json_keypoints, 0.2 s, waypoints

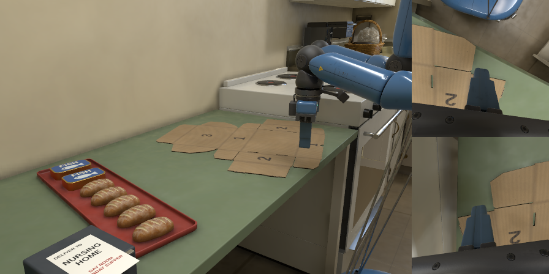R 367 -384 855, 0 0 -100, -9 100 0, 0. L 326 88 861, 0 0 -100, -9 100 0, 0. Base. Camera 180 1041 1172, 40 -87 -30, -91 -42 -2
{"right": {"points": [367.7, -384.3, 974.6, 368.3, -394.0, 854.6, 366.5, -374.1, 854.7]}, "left": {"points": [325.4, 88.2, 981.2, 324.7, 97.8, 861.2, 326.5, 77.9, 861.2]}, "base": [0.0, 0.0, 0.000]}

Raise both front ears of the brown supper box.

{"right": {"points": [367.5, -383.7, 974.8, 368.1, -393.7, 854.8, 366.4, -373.5, 854.8]}, "left": {"points": [325.6, 89.2, 973.9, 324.8, 98.8, 853.9, 326.5, 78.9, 854.0]}, "base": [0.2, -0.2, 0.000]}
